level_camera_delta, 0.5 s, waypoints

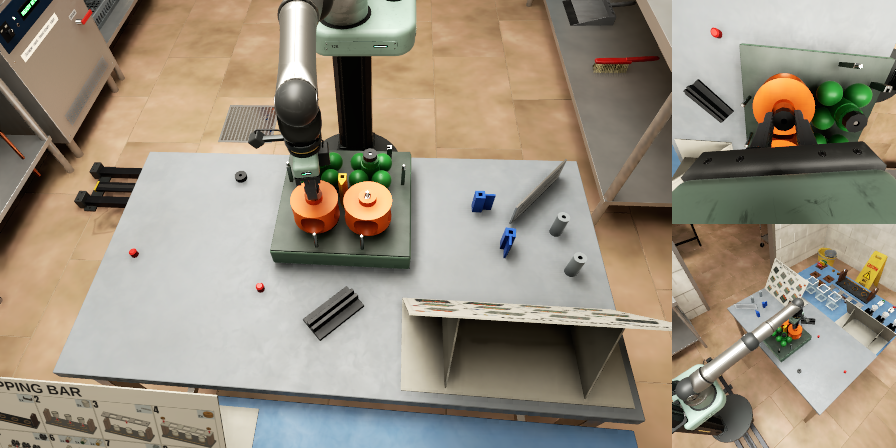R -104 742 613, 0 100 0, -7 0 100, 29. Base. Camera 912, -6 82 57, 100 7 0

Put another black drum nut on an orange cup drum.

R500507501500500500491 B500500500
